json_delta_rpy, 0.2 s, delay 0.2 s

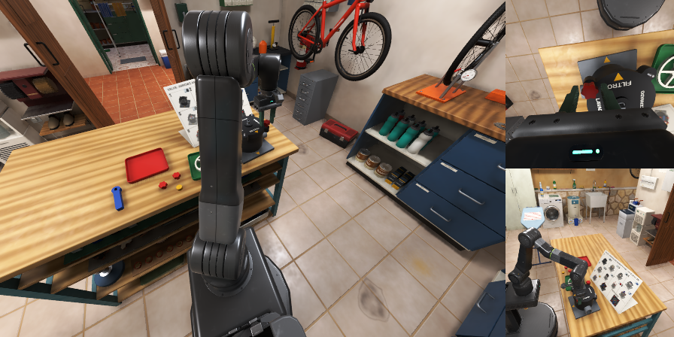R 505 -328 161, 0 0 -100, -12 99 0, 42. Base. Camera -95 -30 586, 62 -24 -74, -36 -93 0

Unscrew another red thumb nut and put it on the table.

{"arm": {"position": {"x": 0.2, "y": -0.4, "z": 0.0}, "rotation": {"roll": 0.0, "pitch": 0.1, "yaw": -24.7}}}
